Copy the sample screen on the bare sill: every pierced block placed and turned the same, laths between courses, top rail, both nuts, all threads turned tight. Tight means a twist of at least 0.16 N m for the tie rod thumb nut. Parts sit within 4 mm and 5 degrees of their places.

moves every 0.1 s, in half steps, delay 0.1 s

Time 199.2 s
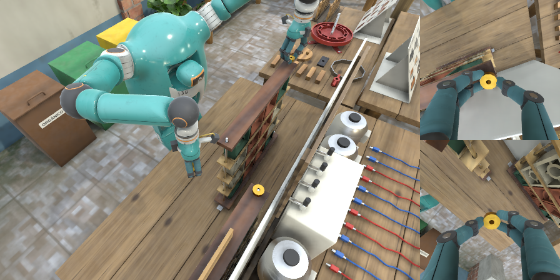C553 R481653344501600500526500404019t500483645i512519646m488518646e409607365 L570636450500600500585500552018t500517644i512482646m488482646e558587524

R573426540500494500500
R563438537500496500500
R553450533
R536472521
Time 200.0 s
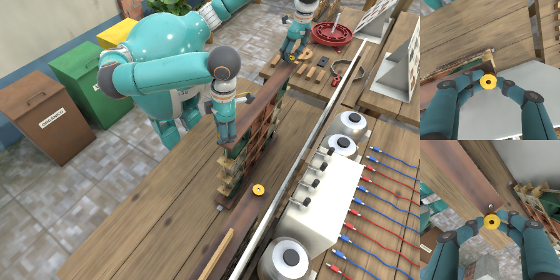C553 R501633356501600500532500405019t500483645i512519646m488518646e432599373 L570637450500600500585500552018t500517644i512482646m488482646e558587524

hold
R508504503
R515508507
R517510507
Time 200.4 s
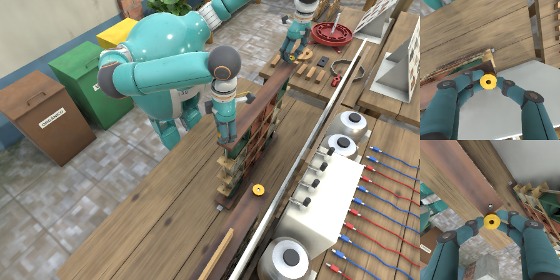C553 R501633356501600500532500405019t500483645i512519646m488518646e433599373 L570636450500600500585500552018t500517644i512482646m488482646e558587524

R514510505
R508508503
R502508500e498496502
R500510500
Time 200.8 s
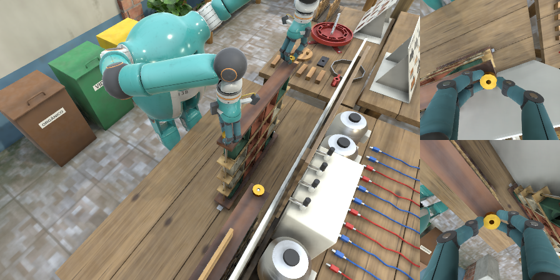C553 R505635357501600500532500405019t500483645i512519646m488518646e435600374 L571637450500600500585500552018t500517644i512482646m488482646e558587524

R500508500
R500506500
hold
hold
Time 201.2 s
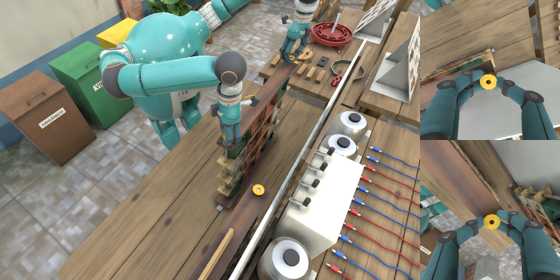C553 R505637357501600500532500405019t500483645i512519646m488518646e434600374 L570636450500600500585500552018t500517644i512482646m488482646e558587524

R500502500 L500502500
R500504500498502500500 L500504500500502500500
R498506500 L500506500500504500500
R498504500500508500500 L500504500500508500500
R500502500500534500500 L500502500500532500500
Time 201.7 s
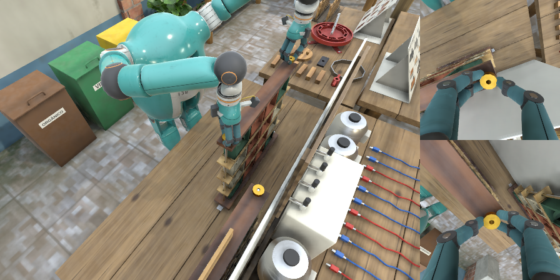C553 R505637357501600499531499405019t500483645i512519646m488518646e434600373 L570637450500600500586500551018t500517644i512482646m488482646e558588524

R502500500500562500500 L500502498500560500500
R502500500500588500500 L500502498500588500500
R502500500500604498500 L500502498500604500500e506510499
R502500500500612498500 L500500498500612500500
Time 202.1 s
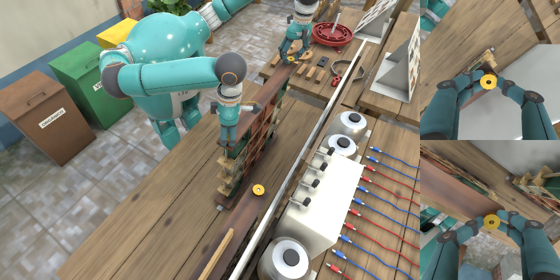C553 R505638357501600499500499400019t500483645i512519646m488518646e434599374 L570638450500600499598500522018t500518645i512482646m488483646e560590524

R502500500500612500500 L500502498500614500500
R502502500502614500500 L498502498500614500500
R502500500500614500500 L498500498500614500500e506510499
R500500498500614500500 L498500500500614500500
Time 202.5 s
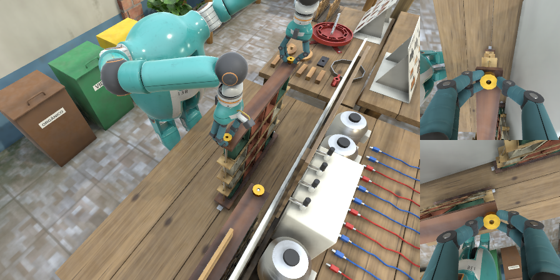C553 R505638357501600499427500432019t500483645i512519646m488518646e434598375 L570638449500600499582500443018t500518645i512482646m488482646e561592523

R500500500500614500500e499484508 L498500500500614500500
R500500500500614500500 L498500500500616500500
R500500500500614500500 L498500500498614500500e504508502
R500500500500614498500 L498502502498614500500
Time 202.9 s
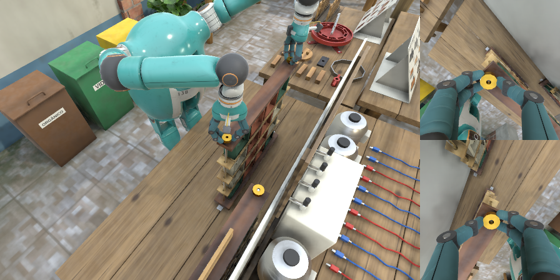C553 R506638357501600500402501520019t500482645i512519646m488518646e435595376 L570638449500600500502500400018t500518644i512482646m488482646e563595523

R498500500500614498500 L498502502500614500500
R498500500500614500500 L498500502500614500500
R498500500500614500500 L500500502500614500500
R498500500500614500500 L500500502500616500500e504508500
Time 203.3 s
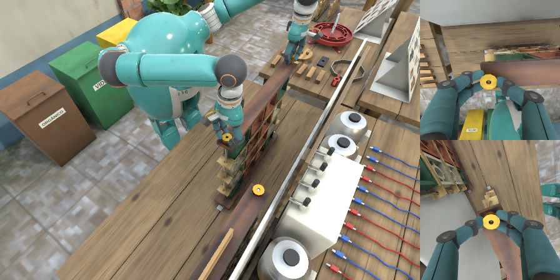C553 R505638356501600500450501586019t500482645i512519646m488517646e434593378 L569638450500600499427499432018t500518645i512482646m488482646e564597523

R498500500500614500500 L500500502500614500500
R498500502500614500500e501480512 L500500502500614502500
R498500502500614500500 L502500502500614500500
R498500502500614500500 L502500502500614500500
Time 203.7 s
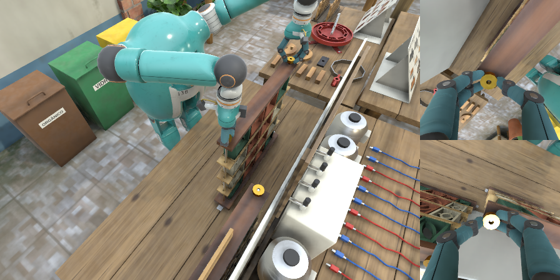C553 R505638356501600500531500595019t500482645i512519646m488517646e434590379 L569638450500600499401500510018t500518645i512482646m488483646e565600523

R498500502500614500500 L502502502500612500500e504508500
R500500502500612500500 L502502502500612500500
R500500502500606500500 L502500502500606500500
R500500502500568500500 L502500500502568500500
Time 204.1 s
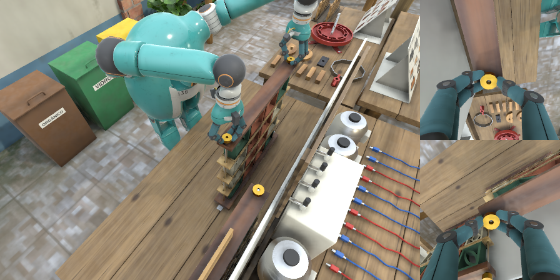C553 R504638356502600500587499549019t500482645i512519646m488518646e434587382 L570638450500600499433501574018t500518645i512482646m488483646e566602523

R500500502500526500500 L500500500500526500500
hold
R500500500 L500500500500500500500
Rt500514495i500488496m500490497 Lt500486495i500513495m500512496
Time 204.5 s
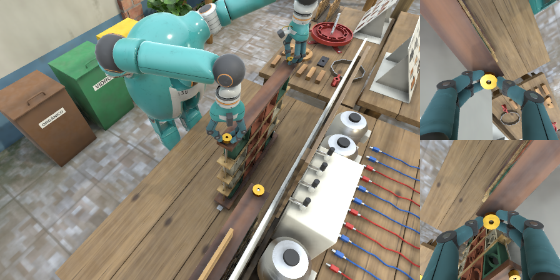C553 R504638357502600500599498511019t500482645i512519646m488518646e434585382 L570638450500600499468501595018t500518645i512482646m488483646e567603523

Rt500505499i500496499m500496499 Lt500495499i500505499m500504499
R500502500500498502500t500499500i500501500m500501500 L500502500500498500500t500501500i500499500m500499500
R500502502500496502500t500498500i500502500m500502500 L500502500t500502500i500498500m500498500
R502502502500494500500t500497500i500503500m500503500 L500502500500494500500t500503500i500497500m500497500
R502502500500482500500t500496500i500504500m500504500 L500502500500482500500t500504500i500496500m500496500
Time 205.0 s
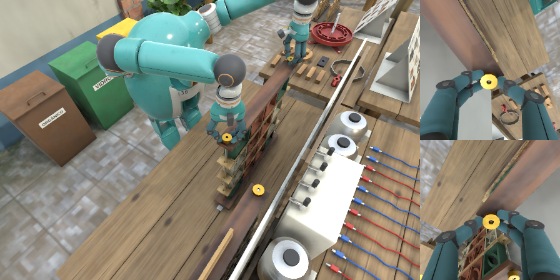C553 R504638357501600500599499512023t500480646i512521646m488519646e434586383 L570638450500600499467501594022t500520645i512481646m488481646e567603522

R500500500500464500500t500495500i500504500m500505500 L500500500500462500500i500496500m500496500
R500498500500432500500t500495500 L500498500500430500500e496490502
R500498498500402500500t500497500 L498498498500402500500t500502500m500498500
R500498498500390500500 L498498498500390500500m500498500
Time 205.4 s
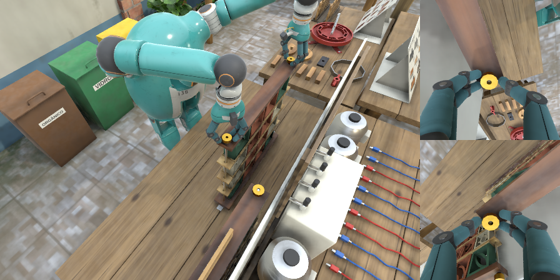C553 R505638357501600500592499540032t500475646i512524646m488524646e434587382 L570638450500600500441500580030t500524645i512477646m488477646e566602522

R500500498500388500500e499510492 L500500498500388502500t500502500i500499500e494486503
R502500498500386500500 L500500500500386500500
R502500500500386500500 L500498500500386500500
R502500500500386500500 L500500498500386500500
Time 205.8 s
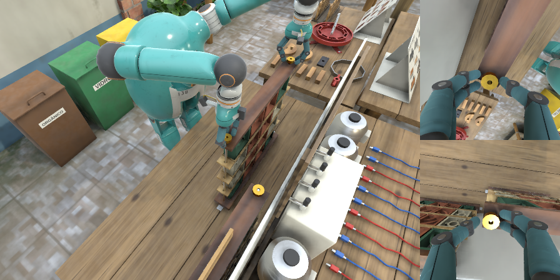C553 R505638356501600500542500591034t500474646i512525646m488525646e434589379 L570638450499600500402499521032t500525645i512476646m488475646e565600523

R502500500500386500500 L500500498500386500500e494488501
R502500500500386500500 L500500498500386500500
R502498502500386500500 L500498498500386500500e492484503
R500500502500386500500 L502500500500386500500
